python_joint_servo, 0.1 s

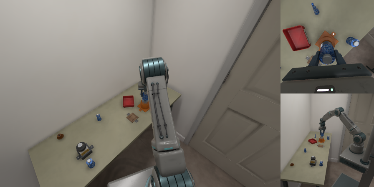R joints 8 49 -8 79 6 52 3, 660 -136 134, 1 -2 -100, -34 -94 1, 48. Torso joints 530. Base. Camera 3 124 788, 71 -23 -67, -31 -95 0
arm.servo_j([0.136, 0.860, -0.135, 1.370, 0.110, 0.908, 0.054])
arm.gripper.move(0.048)
torso.move(0.530)
base.move(0.000, 0.000, 0.000)

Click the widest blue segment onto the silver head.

arm.servo_j([0.137, 0.862, -0.134, 1.370, 0.110, 0.906, 0.055])
arm.gripper.move(0.038)
